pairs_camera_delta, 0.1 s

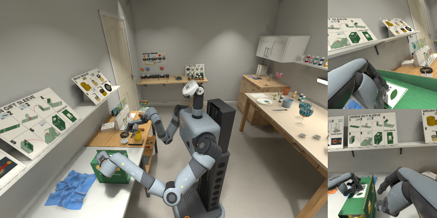R -239 186 965, -28 95 -14, -92 -22 31, 6, tips 17 30 124, 25 62 125, 6 44 74, -13 40 66. L -377 329 920, -8 45 89, 78 59 -23, 0, tips 24 -44 81, 24 -49 124, 6 -44 75, -13 -40 67. Base. Camera 924, -6 -88 -48

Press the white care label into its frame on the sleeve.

R: position x=+4 y=-6 z=+9 rotation rx=+0.4 ry=+0.3 rz=+0.1 grip=+1 thumb thumb_x=+0 thumb_y=+0 thumb_z=+0 index index_x=+0 index_y=+0 index_z=+0 middle middle_x=+0 middle_y=+0 middle_z=+0 ring ring_x=+0 ring_y=+0 ring_z=+0 | L: position x=-1 y=+3 z=+1 rotation rx=-0.1 ry=+0.1 rz=-0.1 thumb thumb_x=+0 thumb_y=+0 thumb_z=+0 index index_x=+0 index_y=+2 index_z=-1 middle middle_x=+0 middle_y=+0 middle_z=+0 ring ring_x=+0 ring_y=+0 ring_z=+0 | base forward=+0 left=+0 turn_left=+0.0
